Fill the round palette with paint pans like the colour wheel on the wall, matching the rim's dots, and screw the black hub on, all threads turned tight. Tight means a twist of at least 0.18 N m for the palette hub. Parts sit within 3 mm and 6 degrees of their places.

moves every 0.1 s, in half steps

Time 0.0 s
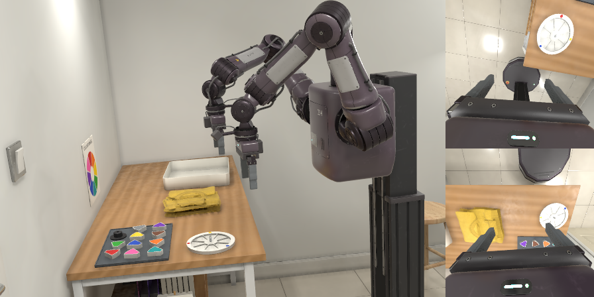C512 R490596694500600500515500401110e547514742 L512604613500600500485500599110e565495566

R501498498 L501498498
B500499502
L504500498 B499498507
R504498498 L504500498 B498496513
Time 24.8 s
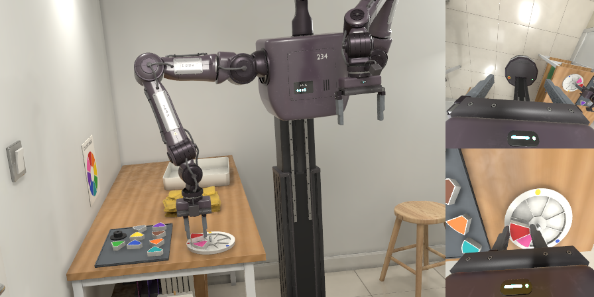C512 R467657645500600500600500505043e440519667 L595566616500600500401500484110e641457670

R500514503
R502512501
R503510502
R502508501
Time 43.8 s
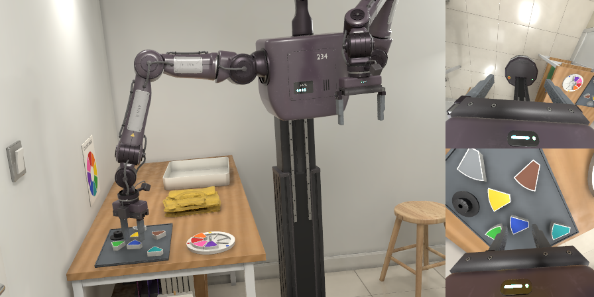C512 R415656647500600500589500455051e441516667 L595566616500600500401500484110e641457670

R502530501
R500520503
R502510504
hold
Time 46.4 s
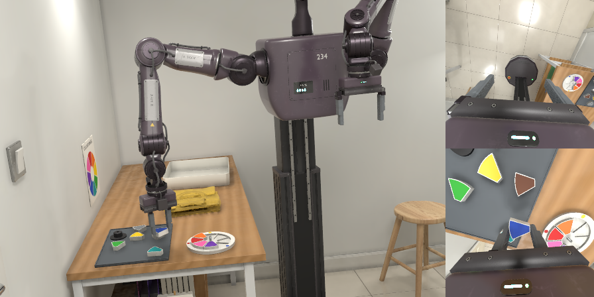C512 R440649644500600500586500551043e443507666 L595566616500600500401500484110e641457670

R559498495500432500500
R561498496501434498500
R561498496500434497500
R559500495498432499500
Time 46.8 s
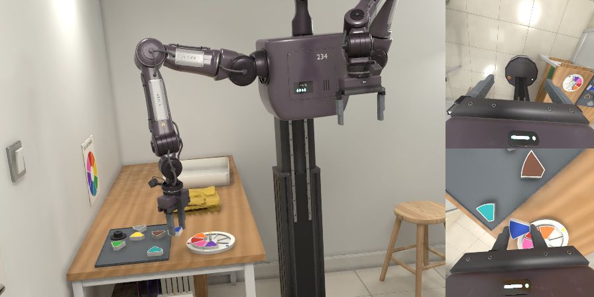C512 R451649642500600500554500584043e443507664 L595566616500600500401500484110e641457670

R559500495499432502500
R559498495500434500500
R559498495500434500500
R556498495500432500500
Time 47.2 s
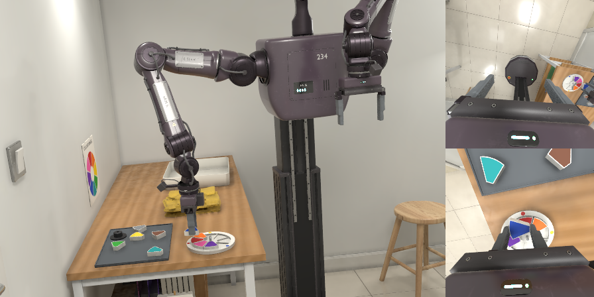C512 R466649640500600500499500600043e442511663 L595566616500600500401500484110e641457670

R559498495500432500500
R559500495500434500500
R558502497500434500500
R552506497500440500500
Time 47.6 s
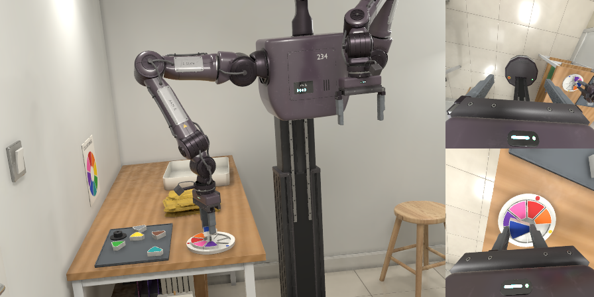C512 R479649639500600500449500586043e441519663 L595566616500600500401500484110e641457670

R545512497498450499500
R532518497498464499500
R518520499500478500500
R510512500
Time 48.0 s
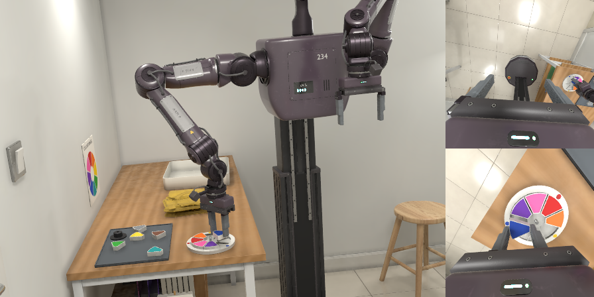C512 R486653638501600500427500568043e441529664 L595566616500600500401500484110e641457670

R504502501499498502500
hold
hold
R500506503
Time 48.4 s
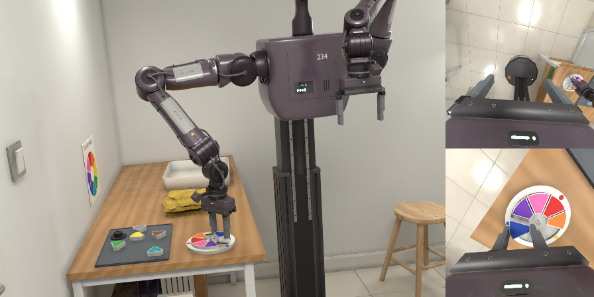C512 R486654638500600500425500566043e441530664 L595566616500600500401500484110e641457670

R499512504
R499516504
R500516503
R502514501
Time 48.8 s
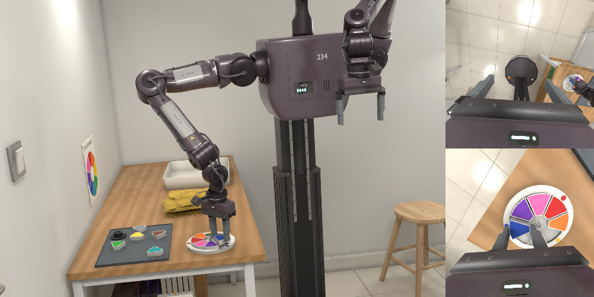C512 R486657638500600500425500566043e441533665 L595566616500600500401500484110e641457670

R502512501
R502510501
R502510501
hold
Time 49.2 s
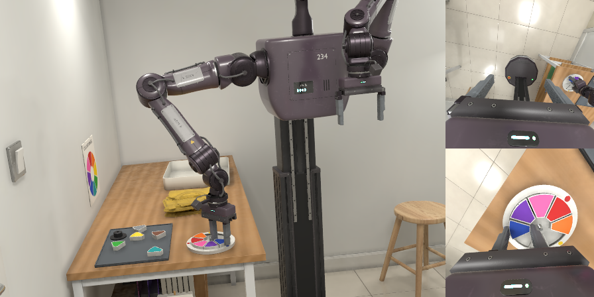C512 R486660638500600500425500567043e441536665 L595566616500600500401500484110e641457670

hold
R500500503500500500508
hold
hold
hold
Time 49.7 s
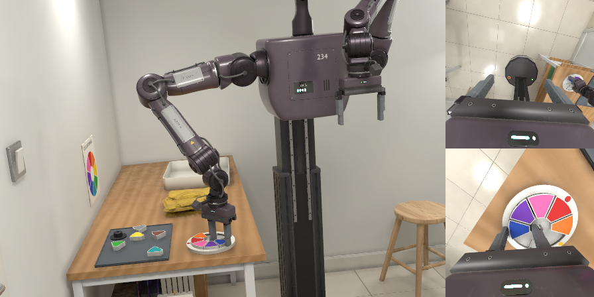C512 R486660638500600500425500567051e441536665 L595566616500600500401500484110e641457670

hold
hold
R503474502
R500450503
R488448499500498500500
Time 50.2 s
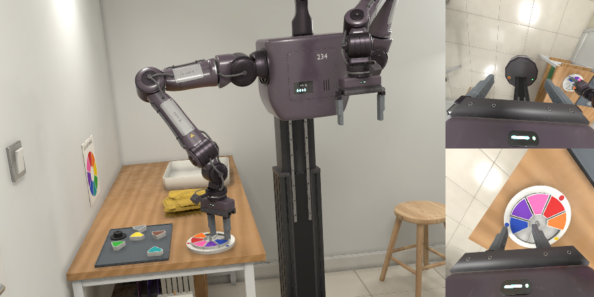C512 R486654638500600500425500566051e441530665 L595566616500600500401500484110e641457670

R472458497500494500500
R448474493500490500500
R422488490500486500500
R400496486500484500500
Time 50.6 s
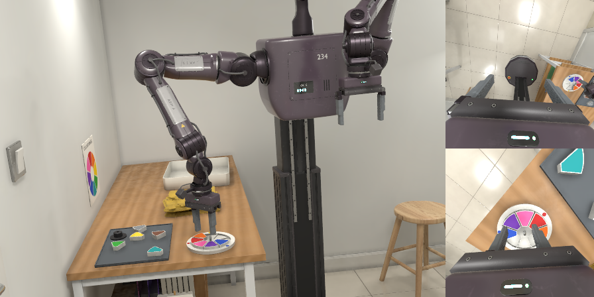C512 R471649636500600500420500560051e441517663 L595566616500600500401500484110e641457670

R388498485500482500500
R387498484500480500500
R388500485500480500500
R398506485500484500500
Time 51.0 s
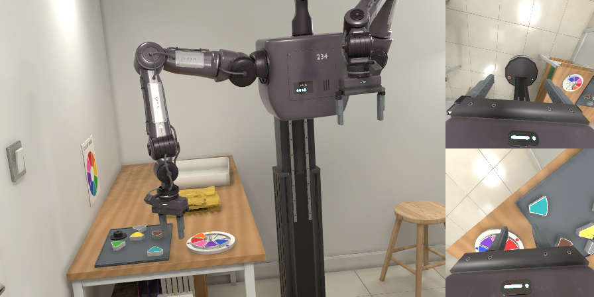C512 R446650632500600501412500547051e442511662 L595566616500600500401500484110e641457670

R413510489500486500500
R439516494497490500500
R464518498499494502500
R484510501
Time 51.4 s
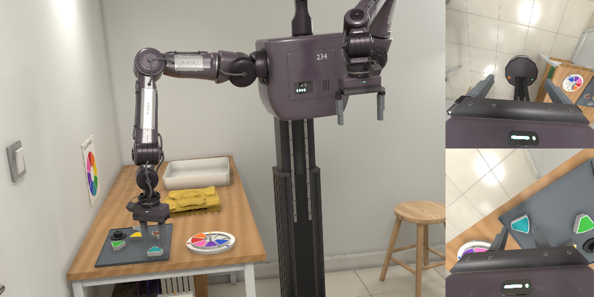C512 R434653630500600500409500541051e442515662 L595566616500600500401500484110e641457670

hold
hold
hold
R502514501
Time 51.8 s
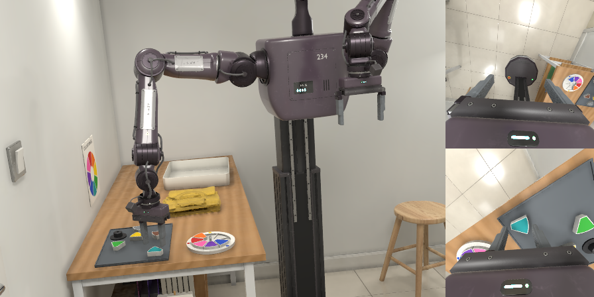C512 R434654630500600500409500541051e442515662 L595566616500600500401500484110e641457670

R500528500
R502528501
R502520501
R503510502
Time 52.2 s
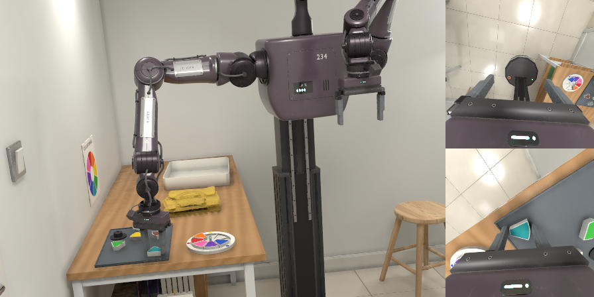C512 R434660630500600500409500541051e441522664 L595566616500600500401500484110e641457670

hold
R503498502
R502498501500500500490
hold
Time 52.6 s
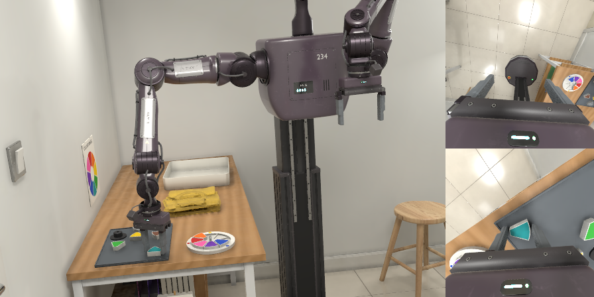C512 R434660630500600501409500541051e441523664 L595566616500600500401500484110e641457670

R502498501
hold
hold
hold
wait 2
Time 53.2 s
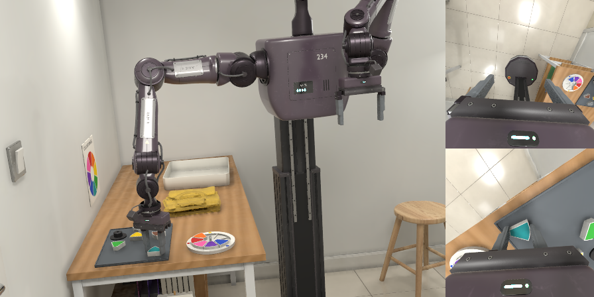C512 R434660630500600501409500541043e441523664 L595566616500600500401500484110e641457670

R500474503
R503452502
R506450505500508500500
R514460505500518500500
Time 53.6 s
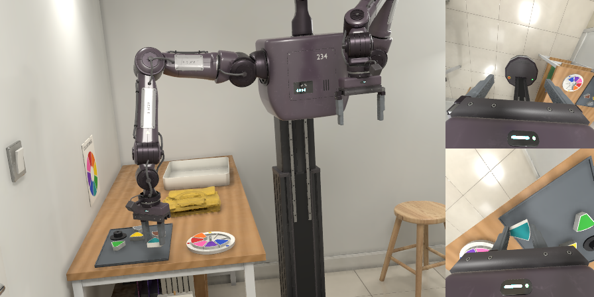C512 R435651630500600500411500545043e442514662 L595566616500600500401500484110e641457670

R524474508500532500500
R533488513500546500500
R542496514500556500500
R547498518500564500500
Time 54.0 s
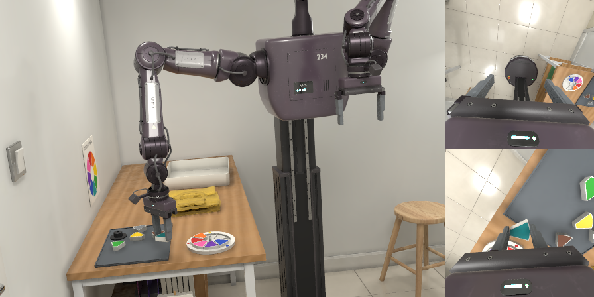C512 R443649632500600500434500575043e442510663 L595566616500600500401500484110e641457670

R549498518500568500500
R551498516500568500500
R551498516500568500500
R549498518500568500500
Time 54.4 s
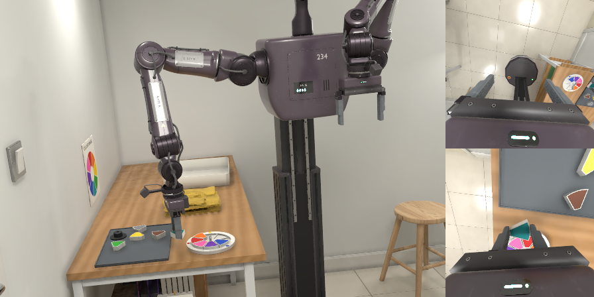C512 R453649636500600500480500598043e442510664 L595566616500600500401500484110e641457670

R551498516500568500500
R551498516500570500500
R551498516500570500500
R551498516500568500500
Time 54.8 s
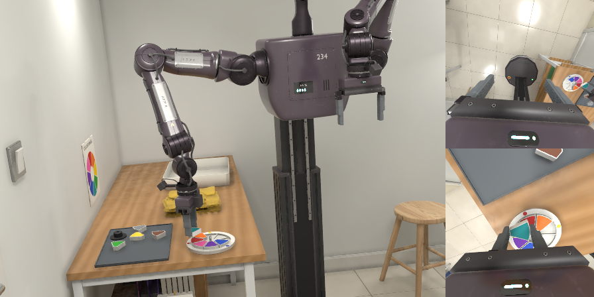C512 R464649639500600500533500594043e442512665 L595566616500600500401500484110e641457670

R549498518500568500500
R549498518500568500500
R551498516500568500500
R551500516500568500500
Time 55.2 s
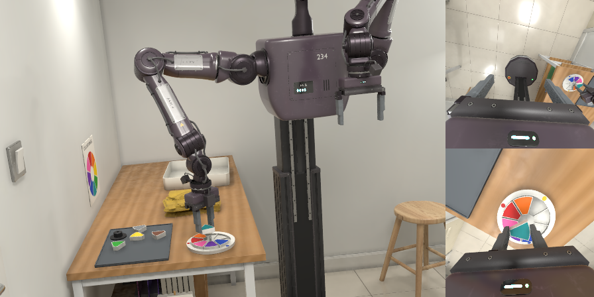C512 R475649642500600500576500565043e441515666 L595566616500600500401500484110e641457670

R548500517500568500500
R548502517500568500500
R543506516500562500500
R540512513500552500500
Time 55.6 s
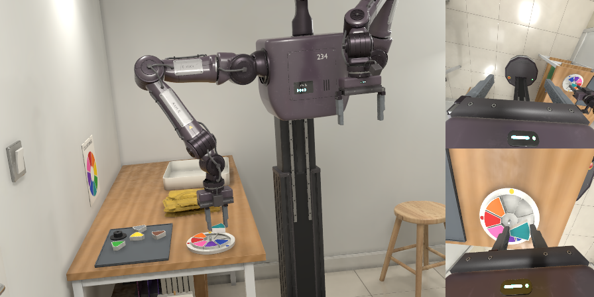C512 R485650645500600500598500521043e440521665 L595566616500600500401500484110e641457670

R527518511500536500500
R517520508500522500500
R509512504500512500500
hold
